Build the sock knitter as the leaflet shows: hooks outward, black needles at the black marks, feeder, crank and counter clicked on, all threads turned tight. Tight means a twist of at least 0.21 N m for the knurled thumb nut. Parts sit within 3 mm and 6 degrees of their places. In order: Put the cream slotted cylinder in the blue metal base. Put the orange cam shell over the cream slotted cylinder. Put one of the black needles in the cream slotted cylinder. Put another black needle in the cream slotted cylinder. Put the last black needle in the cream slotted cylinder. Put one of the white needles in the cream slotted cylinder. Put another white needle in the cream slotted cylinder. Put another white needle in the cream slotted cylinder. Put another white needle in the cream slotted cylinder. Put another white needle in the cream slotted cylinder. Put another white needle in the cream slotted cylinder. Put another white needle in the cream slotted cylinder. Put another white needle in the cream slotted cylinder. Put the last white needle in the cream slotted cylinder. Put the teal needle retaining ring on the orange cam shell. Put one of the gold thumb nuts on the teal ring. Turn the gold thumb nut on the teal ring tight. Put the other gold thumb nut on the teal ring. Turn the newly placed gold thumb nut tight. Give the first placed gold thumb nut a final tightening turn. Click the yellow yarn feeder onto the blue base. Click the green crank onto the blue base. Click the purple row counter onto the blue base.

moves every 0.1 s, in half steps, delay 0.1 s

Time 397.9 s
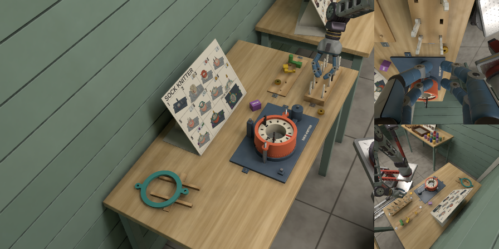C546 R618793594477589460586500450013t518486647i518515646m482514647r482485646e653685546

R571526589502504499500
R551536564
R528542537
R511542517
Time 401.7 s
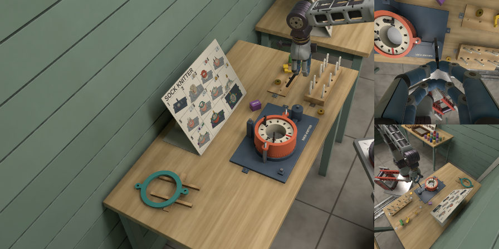C546 R582762556512599505531491595000t518495646i518510646m482504645r482495645e652674507

R408506402504410469500
R408510402500414467500
R409512401497420467500
R409516401496434468500
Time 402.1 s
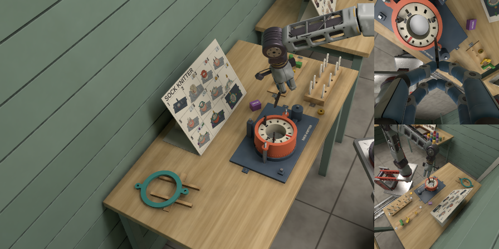C546 R564762536525595522466488593000t518495646i518510646m482504645r482495645e637677505

R410516402496450475500t500523487i500465478
R421516417497468482500
R440514435498484491500
R464510459
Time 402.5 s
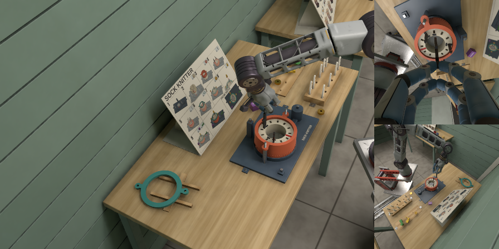C546 R546765517532590531433499574000t518494646i518510646m482504645r482495645e618684499

hold
R498500497500500500500
hold
hold
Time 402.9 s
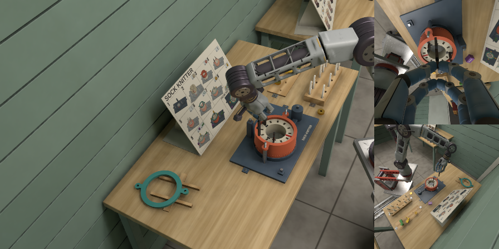C546 R542767512533589532431500572000t518494646i518510646m482504645r482495645e613687497

R515514513
R531528527502500503500
R545538539
R546544540504500502500
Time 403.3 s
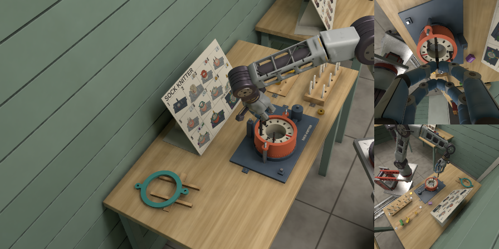C546 R545769515532589532431499572000t518494646i518510646m482504645r482495645e615685498

R532550529
R513554510501500502500
R501544502
R500532500
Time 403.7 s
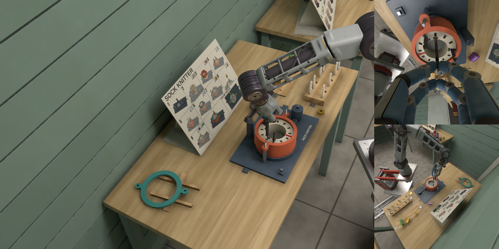C546 R551779520531589534431497572000t518494646i518510646m482504645r482495645e617684500

R500526500
R500530500
R500538500
R500548500
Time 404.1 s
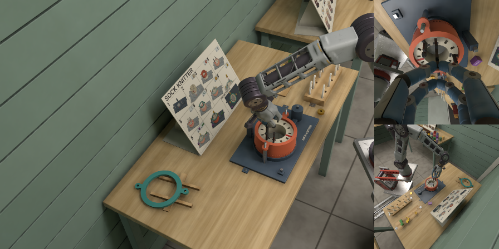C546 R551786520531589534431497572000t518494646i518510646m482504645r482495645e614686500

R500542500
R500530500
R500514500
hold
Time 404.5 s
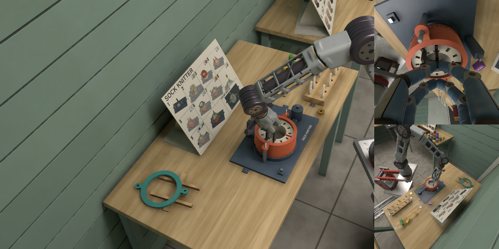C546 R551794520531589534431497572000t518495646i518510646m482504645r482495645e611687500

hold
R500500500
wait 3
Rt500514493i500477488m500480489r500520489
R500502500t500502499i500496499m500496499r500504499
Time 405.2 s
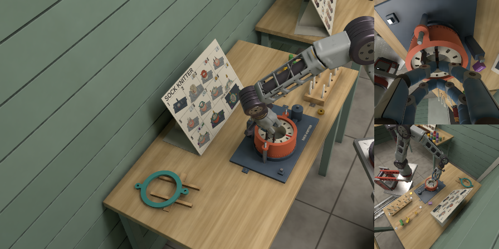C546 R551794520531589534431497572000t518494646i518510646m482505646r482495646e611687500

Rt500499500i500501500m500501500r500499500
Rm500501500r500498500
Rt500500499m500501499
Rt500499499i500500499m500501499r500499499
Rt500496500i500503500m500504500r500497500
Rt500493500i500506500m500507500r500494500
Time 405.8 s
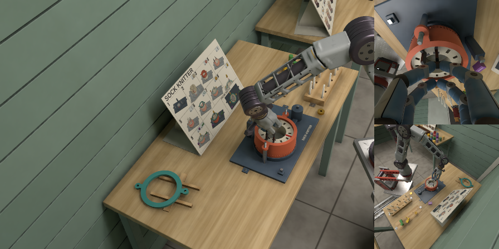C546 R551794520531589533431497572005t518492646i518512646m482507646r482492646e611687500

Rr500494501
Ri500502500m500504501
R500492500i500499500m500502501
R500472500i500498500
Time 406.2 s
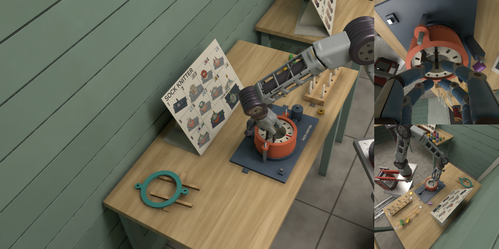C546 R551794520531589534431497572016t518485646i518517647m482513646r482487646e611687500

R510460510i500498500
R533468533498498501500
R559484561495498504500
R582496584489494506500
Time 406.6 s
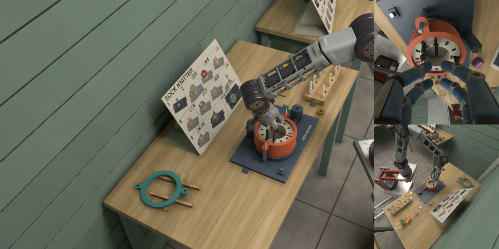C546 R555788525530589533430497572014t518485646i518515646m482514647r482486646e619683502

R593502595484492509500
R599508600481488512500
R599510600481488512500
R599512600480488513500
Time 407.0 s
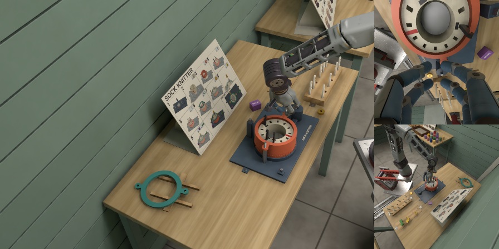C546 R573789544522595524426500567014t518485646i518515646m482514647r482486646e638677508

R596514600480488513500
R598516602481486515500
R598518602483486513500
R599518600483486513500
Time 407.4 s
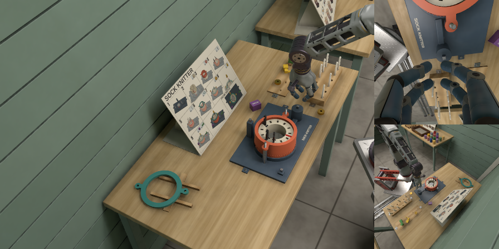C546 R593792564511599512420501560014t518485646i518515646m482514647r482486646e649675512

R596520600484486512500
R595524598487488513500
R584528587492492509500
R561536564495496504500
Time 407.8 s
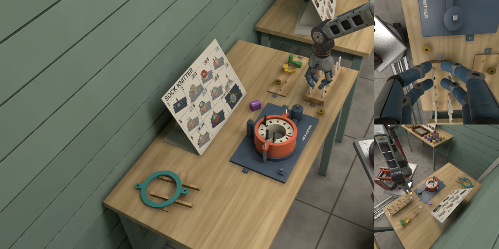C546 R610796582502600502416500554014t518485646i518515646m482514647r482486646e651676518

R536542538
R515544516
R504536505
R498522501
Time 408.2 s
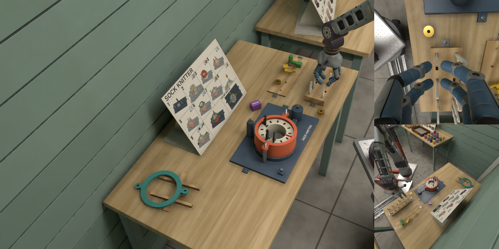C546 R619804591500600500415500552014t518485646i518515646m482514647r482486646e650678528

hold
hold
hold
Rt500502500i500498500m500497500r500502500
Rt500504500i500495500m500495500r500505500
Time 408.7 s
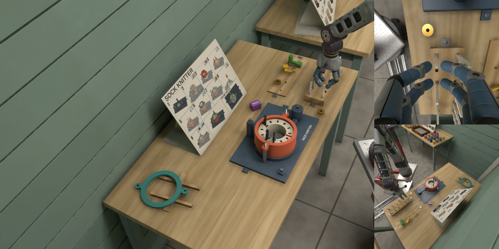C546 R619807591500600500415500552014t518485646i518515646m482514647r482486646e649679530

Rm500495500
Rt500504500i500495500m500495500r500505500
Rt500504500i500495500m500495500r500505500
Rt500504500i500495500m500495500r500505500
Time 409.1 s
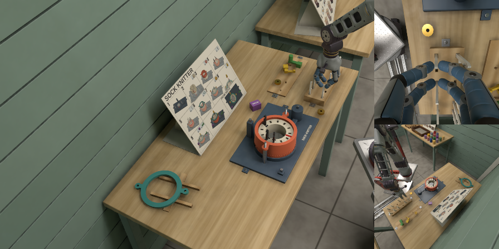C546 R619807591500600500415500552005t518489646i518510647m482509647r482491647e649679530

Rt500502499i500496498m500496498r500503498
Rt500511495i500483491m500484491r500516492
Rt501519489i500471482m500472482r500527483
Rt501523486i500467478m500469478r500531479
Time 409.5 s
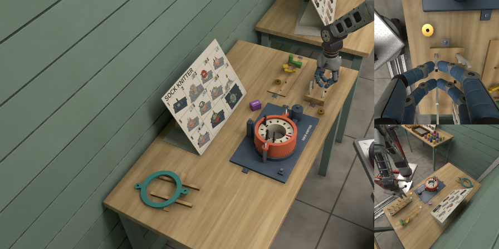C546 R619806591500600500415500552000t518491646i518508646m482505645r482494646e649679530

R500490500i500468480
R500470500t500522487i500468479m500469479
R496446495500498500500m500469480r500531480
R486430488500496500500
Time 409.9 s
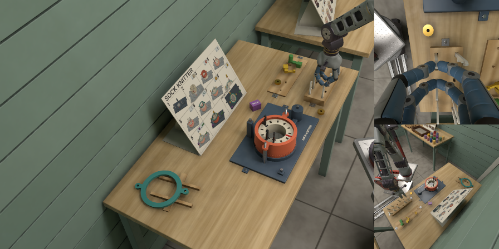C546 R619803591500600500415500552000t519492645i518508646m482505645r482495645e650678528

R467422477500486500500
R440424461500468500500
R418432442498450501500
R403442433498434501500
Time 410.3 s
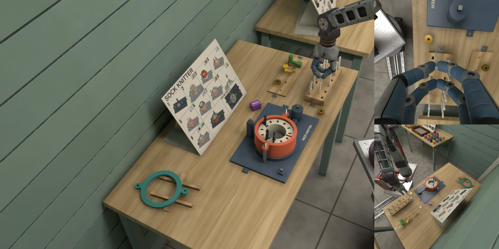C546 R610787585500600501408500539000t519492645i518508646m482505645r482495645e653676518

R398450429498422501500
R396458426500418500500
R396464426498416501500
R394468427497416500500
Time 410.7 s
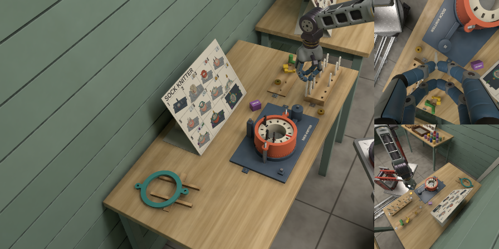C546 R590777570500600501401500487000t519492645i518508646m482505645r482495645e653675511

R393470426497418500500
R392472424498418501500
R392476424498418501500
R392480424498418501500
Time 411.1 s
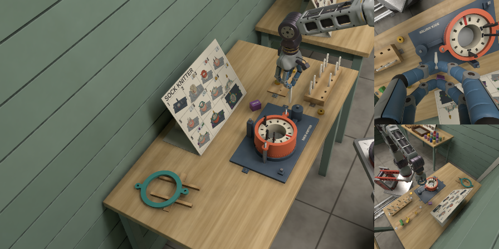C546 R568771555500600500425500434000t519492645i518508646m482505645r482495645e646676511

R393484426498424501500
R394486427498438501500
R405492434498456501500
R427500447498474501500
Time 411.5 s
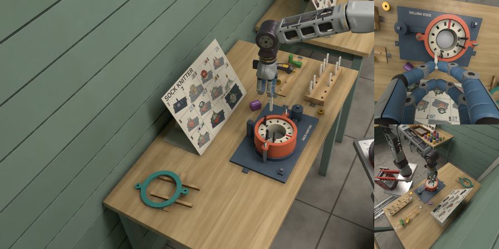C546 R547768540501600500465500406000t519492645i518508646m482505645r482495645e634678511

R453506465
R477504483i501467480
R492502496i501467480
Ri501467479
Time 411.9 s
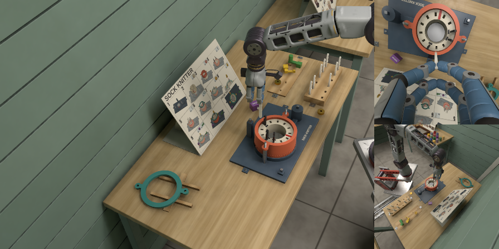C546 R538768533500600500472500404000t519492645i518508646m482505645r482495645e626681510

Ri501467479
Ri501467479
R507518500500498503500i501467479
R513544497498498504500i502467479
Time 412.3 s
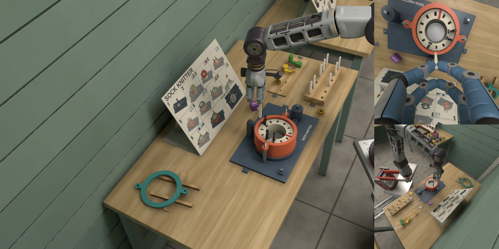C546 R538768533500600500472500404000t519492645i518508646m482505645r482495645e626681510

R515562496498500504500i502467479
R509566498497500502500i502467479
R504554499i502467479
R502540499i502467479
